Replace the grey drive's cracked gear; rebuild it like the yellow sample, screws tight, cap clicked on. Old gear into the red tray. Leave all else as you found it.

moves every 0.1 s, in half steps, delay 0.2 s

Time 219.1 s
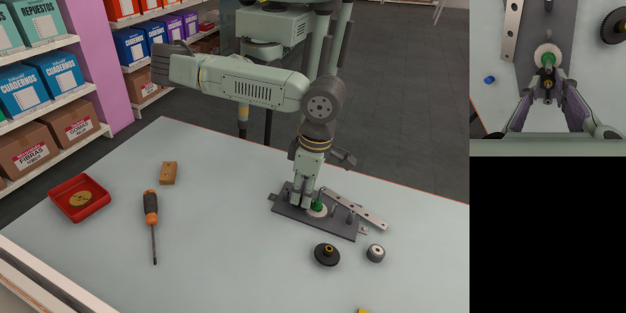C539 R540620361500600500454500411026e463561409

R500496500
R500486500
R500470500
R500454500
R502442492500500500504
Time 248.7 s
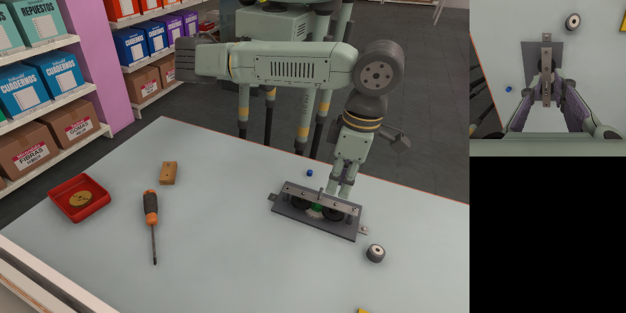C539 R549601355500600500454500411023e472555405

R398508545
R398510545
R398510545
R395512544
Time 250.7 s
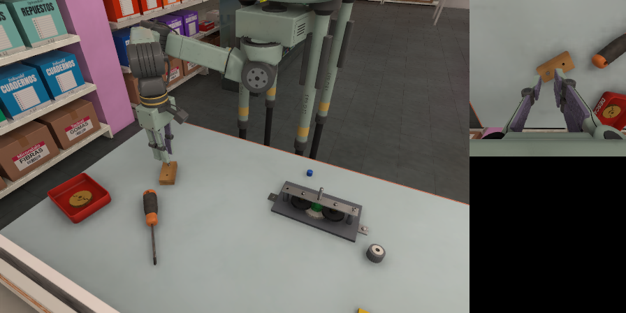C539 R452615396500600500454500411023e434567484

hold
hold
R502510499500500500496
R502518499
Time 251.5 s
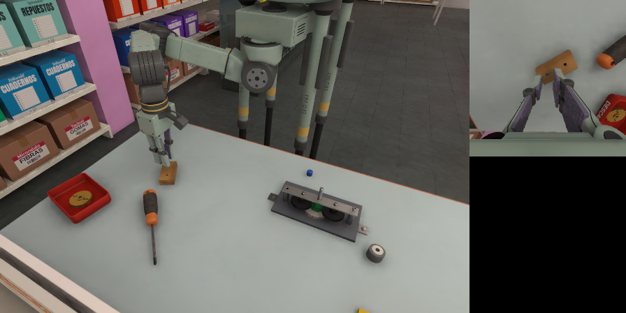C539 R452619396500600500454500411019e434569484

hold
hold
hold
R500500500500500500480
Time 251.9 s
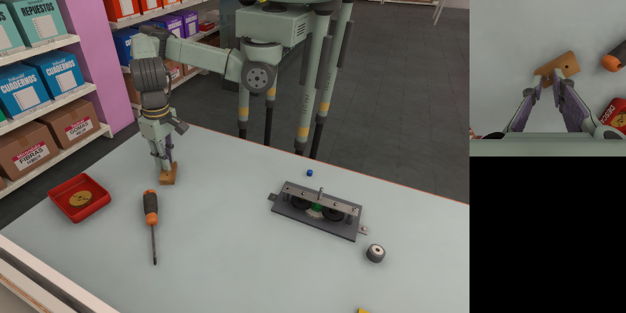C539 R452622396500600500454500411019e434570484

hold
hold
hold
hold
hold
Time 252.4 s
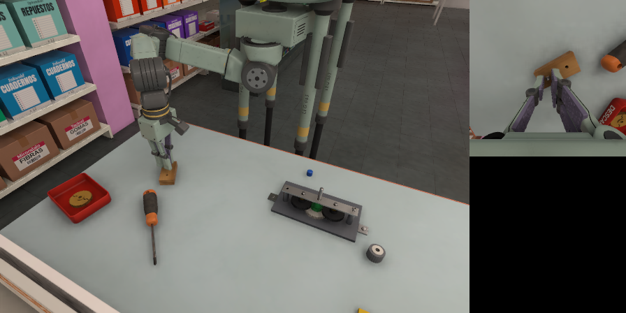C539 R452622396500600500454500411008e434570484

hold
hold
hold
hold
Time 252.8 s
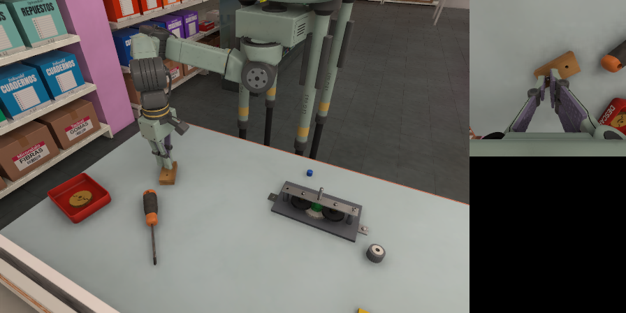C539 R452622396500600500454500411007e434570484

R500486500
R502468499
R517448494
R536436486
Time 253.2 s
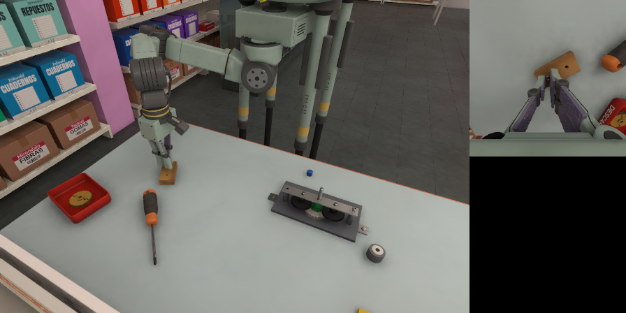C539 R452620396500600500454500411007e434568484

R565442475
R589456464
R604472459
R606486458
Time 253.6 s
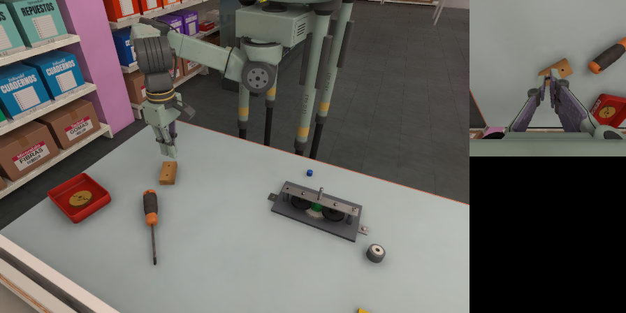C539 R462608392500600500454500411007e436560475

R610492457
R608494457e515488409
R609494456e516504399
R608496457e524498401
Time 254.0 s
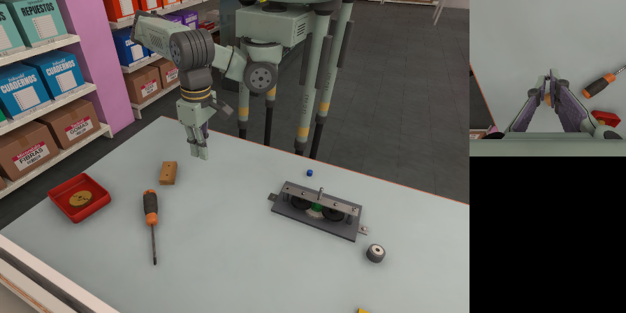C539 R485605384499600500454500411007e439554458

R609496456e536490401
R610498457e540504396
R609504456e544512395
R602512458e552504407
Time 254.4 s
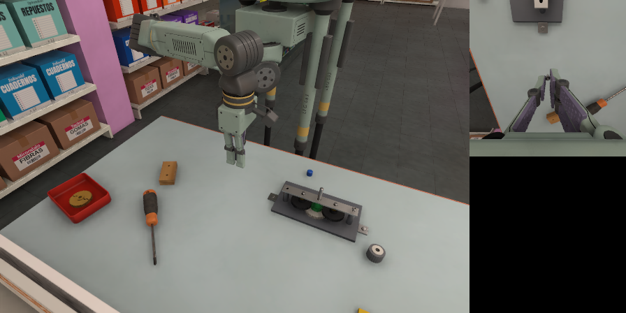C539 R507604375500600501454500411007e446554436

R582522468
R555530479
R526528488
R509522496
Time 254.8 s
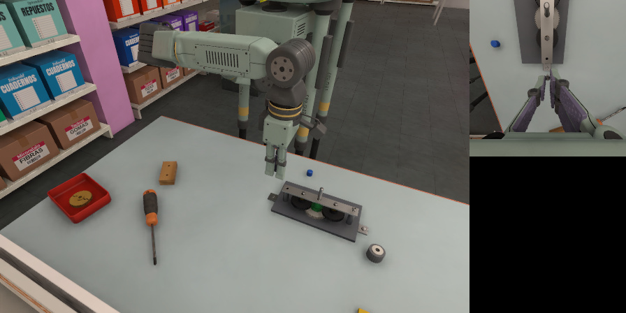C539 R527607368499600501454500411007e455555420

hold
R498504501
hold
hold
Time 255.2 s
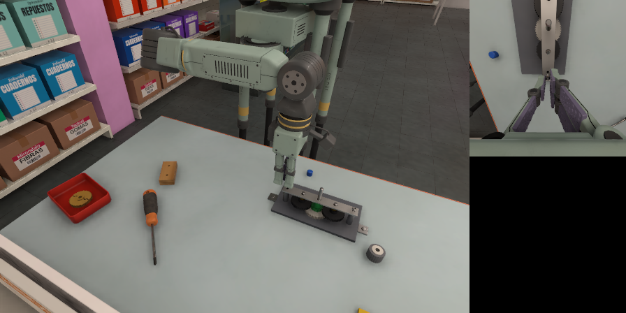C539 R529611367500600500454500411007e456556419

R503500498
R507504496
R505510497
R502512499
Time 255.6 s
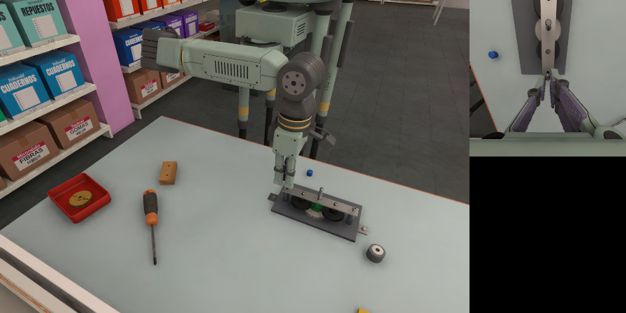C539 R529611366500600500454500411007e456556419

R500508500
R500504500
hold
hold
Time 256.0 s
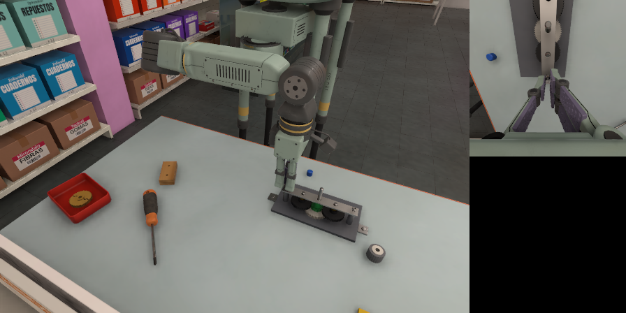C539 R530613366500600500454500411007e456557418

R498506501
R500510500
R500508500
hold
hold
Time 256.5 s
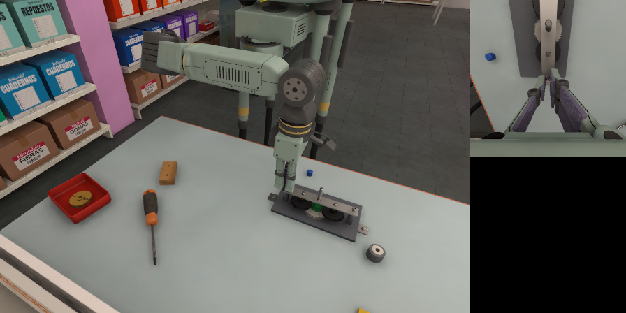C539 R530614366500600500454500411007e456557418

R500498500
R500496500
hold
hold
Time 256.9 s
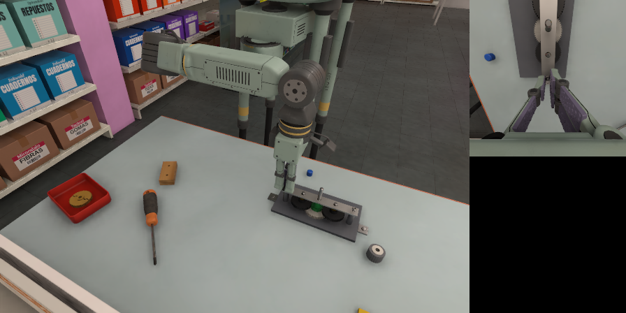C539 R530614366500600500454500411007e456557418

R500496500499500498510
R500496500500500500505
hold
hold
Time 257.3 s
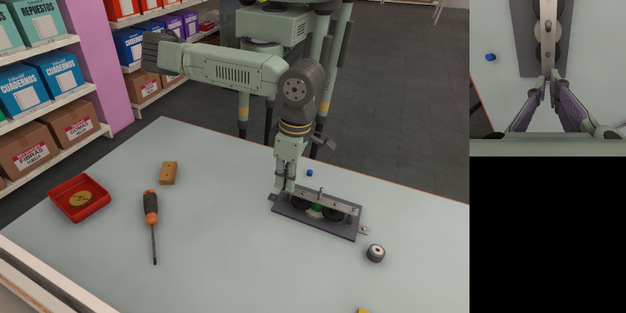C539 R530614366500600500454500411011e456557418

R500498500
R500494500
R500494500
hold
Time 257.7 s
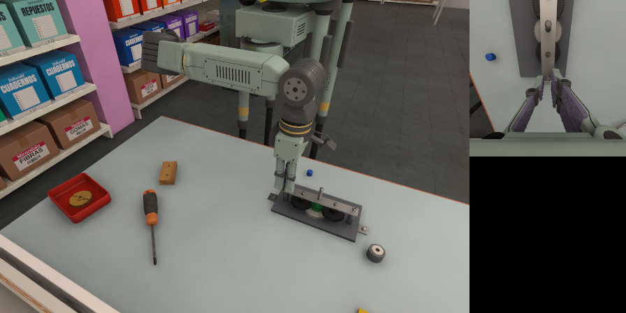C539 R530613366500600500454500411012e456557418

hold
R500490500
R496478500500502500540
R480468499500506500540
R457466497500512500540
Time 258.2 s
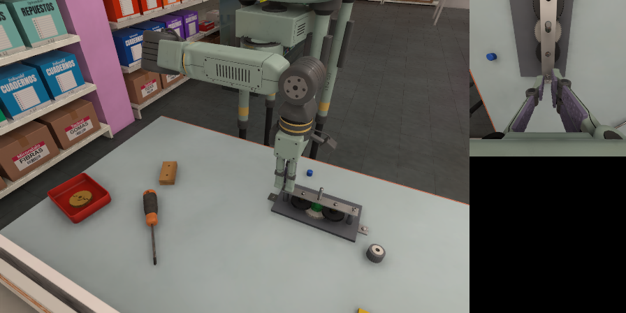C539 R530612366500600500454500411012e456556419

R426474493500522500537
R396484491500532500500
R385496491500534500500
R381502489500536500500
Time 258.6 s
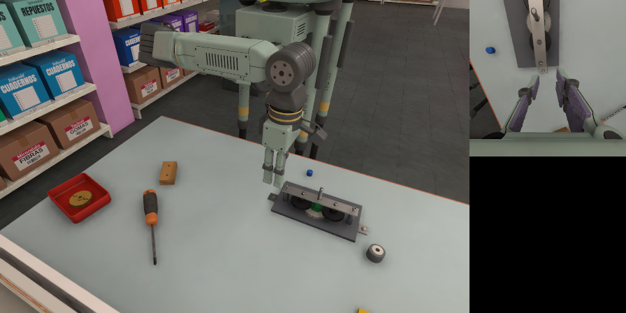C539 R518606365500600500444500417040e451554427

R386504490500534500500
R384506489498536501500
R385506491499534503500
R384506489501536502500
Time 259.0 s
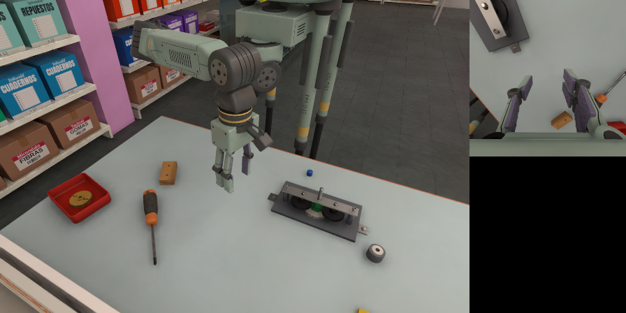C539 R494606363501600500425501434056e444556439

R385508488500534500500
R384512489500534500500
R388518492499534503500
R395524492499532503500
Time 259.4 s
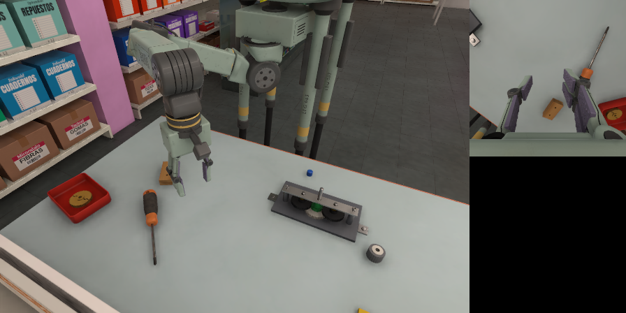C539 R470607360501600500411501454056e440558446

R426530493498522501500
R459532496500512500500
R484520498
R496508498499502503500
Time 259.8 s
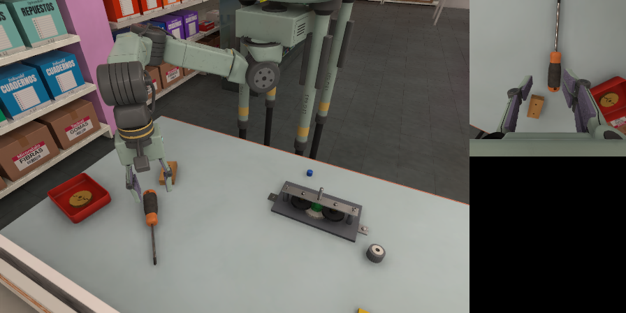C539 R451613359501600500404501473056e438562448

hold
hold
hold
hold
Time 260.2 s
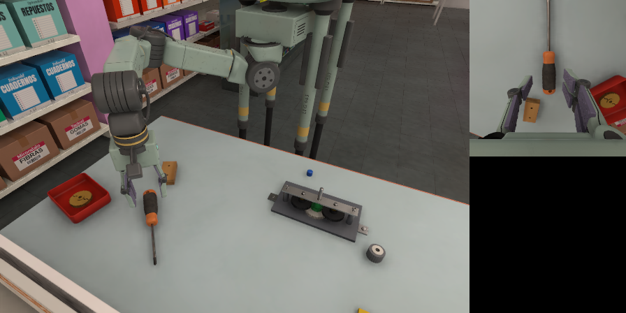C539 R450614359500600500403500474056e438562448

R496514505500498500494
R493530507500494500500
R493544504
R498548501
R500544500
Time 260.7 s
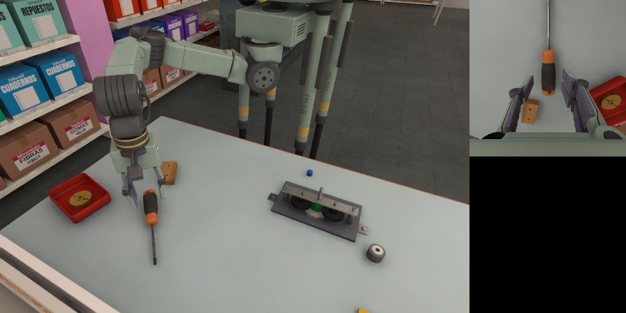C539 R449618359500600500404500472050e437564449

R500530500
R500516500
hold
hold
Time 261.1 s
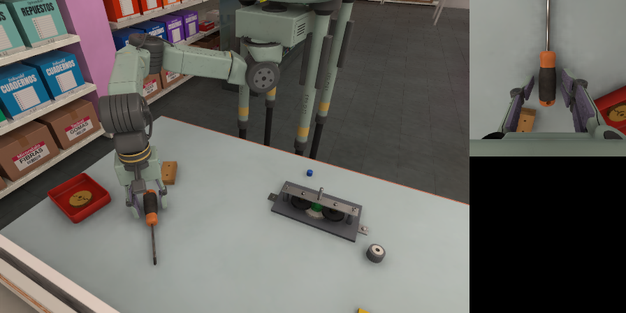C539 R449626359500600500404500472050e436568449

R500498500500500500460
R500498500500500500460
R500500500500500500460
R500500500500500500460
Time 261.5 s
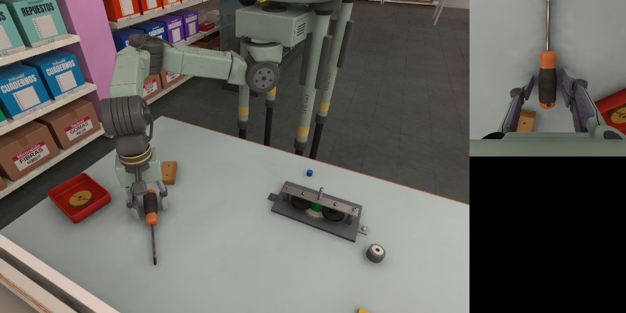C539 R449626359500600500404500472046e436567449

R500500500500500500461
hold
hold
hold
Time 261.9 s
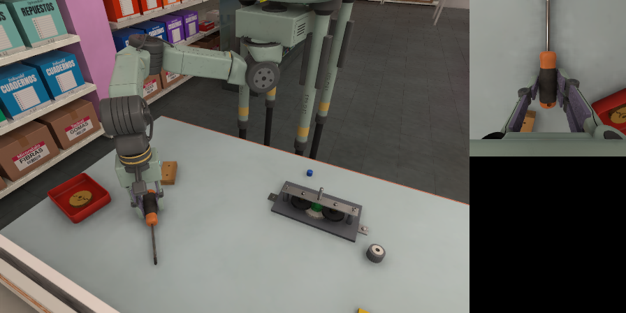C539 R449626359500600500404500472031e436568449

hold
hold
R502488499
R508474497500496500500
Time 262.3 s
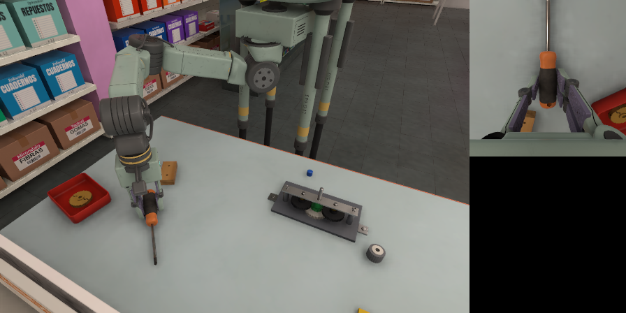C539 R449626359500600500404500472031e436567449

R527462487500482500500
R549458476500464500500
R572456463500446500500
R587460458500436500500
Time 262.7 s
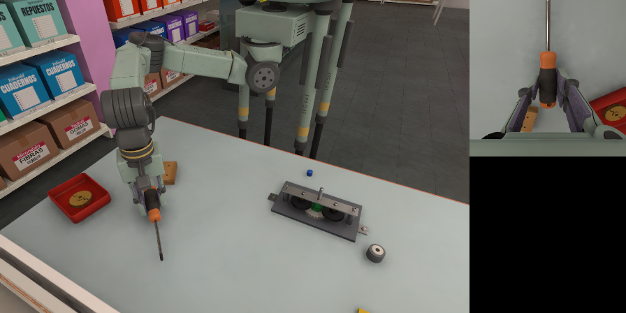C539 R454620357500600500409500459031e438565446

R598462453500430500500
R599466450500428500500
R599468450501426502500
R597472451503428505500
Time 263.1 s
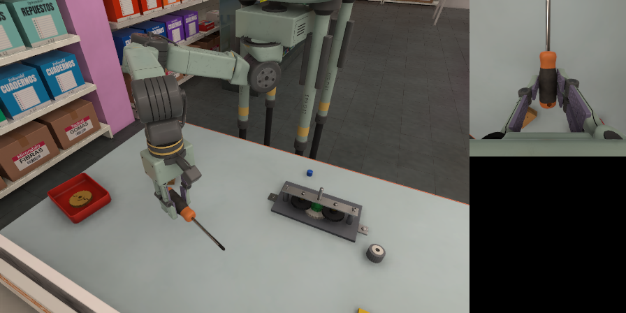C539 R474612348500600500438500421031e444563432

R598474453505428516500
R596476453505428523500
R593478452502430529500
R589478454500432533500
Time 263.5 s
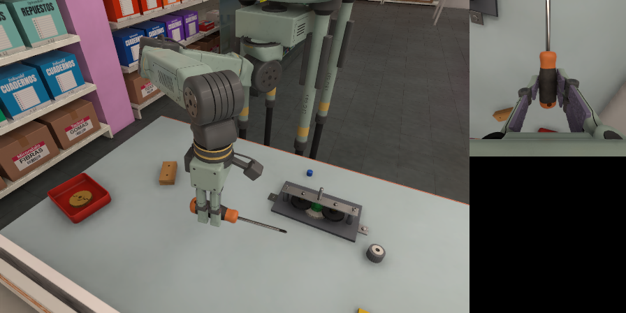C539 R494606338490599501485500401031e457559416

R588480455496434534500
R589480454490432533500
R588482452486434530500
R593482452483432530500
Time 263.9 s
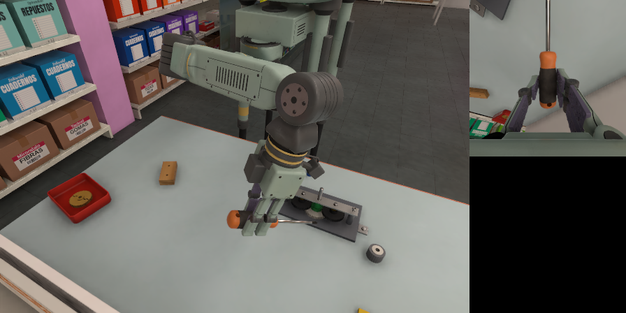C539 R512602329468594489533500406031e473554404

R590486451480434527500e539502475
R591490453476434525500e524518478
R584498457475438521500e516510487
R572504468479448516500e511494498
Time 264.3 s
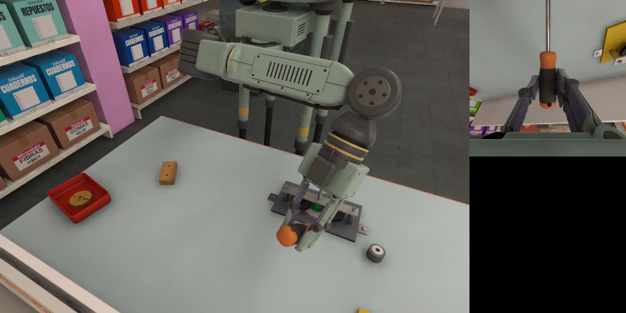C539 R531599319462583459573500432031e483553399

R551512486485466510500
R530516502492482503500
R515520512
R509514513
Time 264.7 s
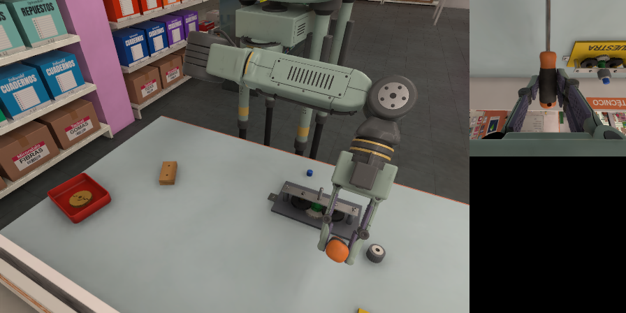C539 R543601315468574441589501454031e485553398

R506500517507500496500
R507488519516500492500
R512478526525500486500
R518474531530500483500
